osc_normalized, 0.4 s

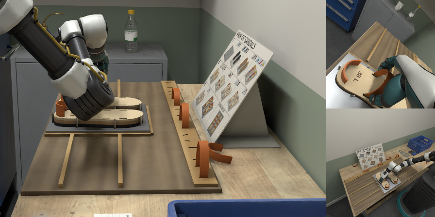R 465 -376 102, 0 0 -100, 100 0 0, 61, tips 15 9 124, 23 84 126, 6 84 125, -10 43 56, -22 42 50. Base. Camera -1181 -464 525, 95 -8 -29, -8 -100 3

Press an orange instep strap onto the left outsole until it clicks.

[0.008, -0.001, -0.023, -0.024, -0.009, 0.000, 0.04, -0.006, 0.004, 0.001, 0.006, -0.002, -0.001, 0.000, 0.000, 0.000, 0.000, 0.000, 0.000, 0.000, 0.000, 0.000, 0.000, 0.000, 0.000]
